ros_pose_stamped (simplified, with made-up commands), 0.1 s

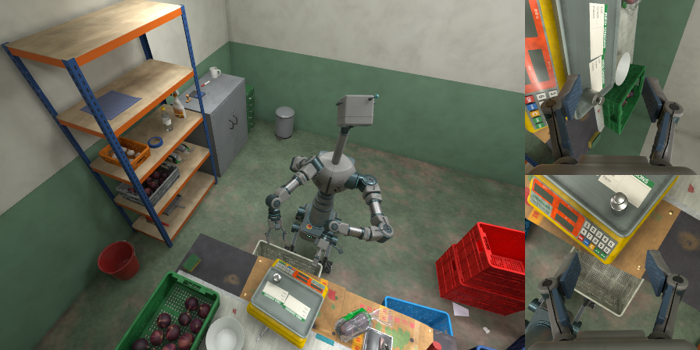R 665 -181 157, 49 28 -83, 50 -86 0, 75. L 697 42 109, 87 -14 -48, 48 -7 88, 70. Base. Camera 1323 -8 1419, -63 -24 -74, -36 93 0
right_pose: {position: {x: 0.6653, y: -0.1808, z: 0.1571}, orientation: {x: -0.923, y: -0.249, z: -0.283, w: 0.075}}
right_gripper: {position: 0.0747}
left_pose: {position: {x: 0.6974, y: 0.0419, z: 0.1092}, orientation: {x: 0.653, y: 0.561, z: 0.329, w: 0.388}}
left_gripper: {position: 0.0701}
base: {forward: 0.0000, left: 0.0000, turn_left: 0.000}

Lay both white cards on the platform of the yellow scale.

finished: true
